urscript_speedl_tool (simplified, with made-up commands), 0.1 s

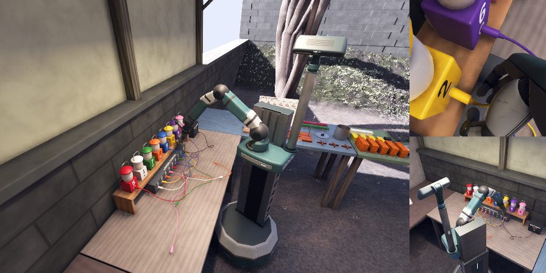R -208 849 1321, -57 73 -37, 24 58 78, 11, tips 17 28 107, 17 65 108, 6 44 73. Base. Camera 1752, 1 51 86, 100 -2 0

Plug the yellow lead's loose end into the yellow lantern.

speedl(in_tool([0.000, 0.000, 0.000, 0.00, 0.00, 0.00]), a=5)
rq_move(226)
set_thumb([0.000, 0.000, 0.000])
set_index([0.000, 0.000, 0.000])
set_middle([0.000, 0.000, 0.000])
set_base([0.000, 0.000, 0.00])
